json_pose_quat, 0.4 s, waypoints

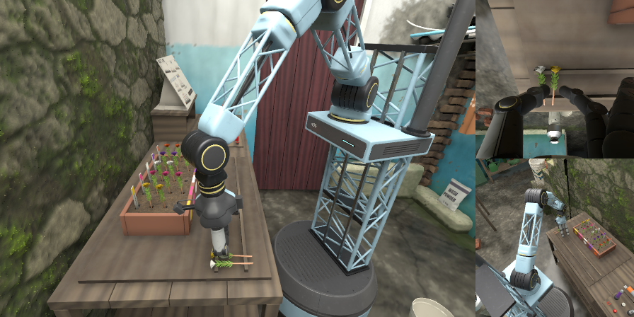R 674 307 64, -16 4 -99, -34 -94 1, 16, tips 0 -21 175, 30 121 160, 0 18 178, -30 121 160. Camera 812 753 553, -31 -84 -44, -94 33 4
{"arm": {"position": [0.674, 0.307, 0.064], "rotation": [0.007, -0.982, 0.170, 0.085], "gripper": 0.016, "thumb": [0.000, -0.021, 0.175], "index": [0.030, 0.121, 0.160], "middle": [0.000, 0.018, 0.178], "ring": [-0.030, 0.121, 0.160]}}

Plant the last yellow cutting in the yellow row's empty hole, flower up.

{"arm": {"position": [0.674, 0.309, 0.062], "rotation": [0.007, -0.980, 0.169, 0.105], "index": [0.030, 0.125, 0.156], "middle": [0.000, 0.019, 0.178], "ring": [-0.030, 0.126, 0.155]}}
